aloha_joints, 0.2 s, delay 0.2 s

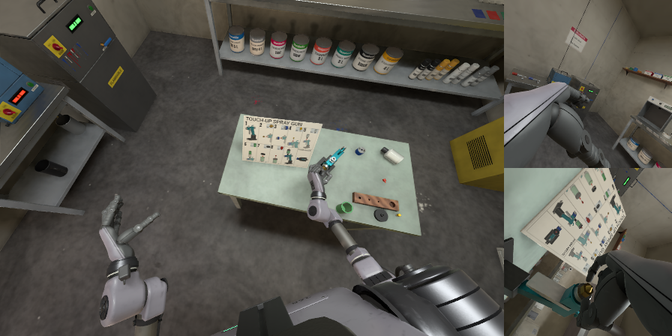R joints -23 19 78 -124 -40 63, 384 -443 198, 44 -90 -2, 90 44 3, 17, tips 15 24 108, 23 69 109, 5 43 74, -11 40 66, -27 38 59. L joints -40 23 139 -36 -25 121, 383 286 451, 78 -52 -36, -61 -76 -22, 96, tips 15 12 123, 26 -105 124, 5 -106 125, -16 -106 122, -40 -102 103. Torso joints 711. Base. Head -18 69. Camera 213 -17 958, 34 -11 -93, -31 -95 0
[-0.694, 0.408, 2.418, -0.622, -0.436, 2.111, 1.00, 0.015, 0.012, 0.123, 0.026, -0.105, 0.124, 0.005, -0.106, 0.125, -0.016, -0.106, 0.122, -0.040, -0.102, 0.103, -0.396, 0.326, 1.357, -2.156, -0.703, 1.104, 0.17, 0.015, 0.024, 0.108, 0.023, 0.069, 0.109, 0.005, 0.043, 0.074, -0.011, 0.040, 0.066, -0.027, 0.038, 0.059, 0.711, 0.000, 0.000, 0.000, -0.313, 1.201]

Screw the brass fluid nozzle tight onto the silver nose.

[-0.694, 0.412, 2.417, -0.628, -0.437, 2.120, 1.00, 0.015, 0.012, 0.123, 0.026, -0.105, 0.124, 0.005, -0.106, 0.125, -0.016, -0.106, 0.122, -0.040, -0.102, 0.103, -0.409, 0.241, 1.518, -1.526, -0.497, 0.011, 0.18, 0.015, 0.025, 0.108, 0.023, 0.070, 0.110, 0.005, 0.044, 0.073, -0.012, 0.041, 0.066, -0.027, 0.038, 0.059, 0.711, 0.000, 0.000, 0.000, -0.311, 1.200]
